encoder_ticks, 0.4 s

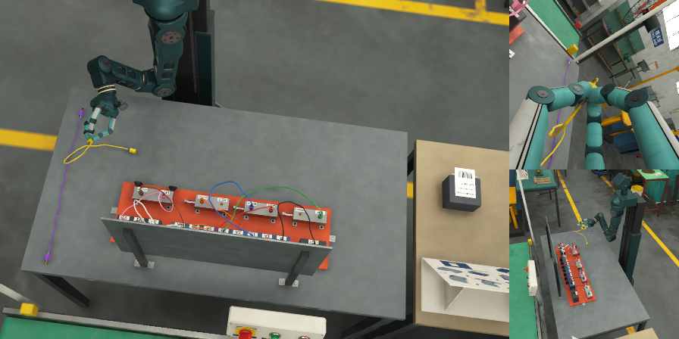R joints 69 2 136 78 -109 28, 404 -222 209, 97 -22 -12, -15 -88 46, 0, tips 0 -12 151, 0 0 145, -11 6 152. Torso joints 650. Base. Camera 1177 301 1927, -39 2 -92, -10 99 6
2835,2075,3600,2932,803,2370,0,0,-12,151,0,0,145,-11,6,152,650,0,0,2048

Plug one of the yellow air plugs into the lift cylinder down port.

2828,2076,3597,2927,806,2370,15,0,9,138,-15,-9,132,17,-12,129,650,-36,0,2052
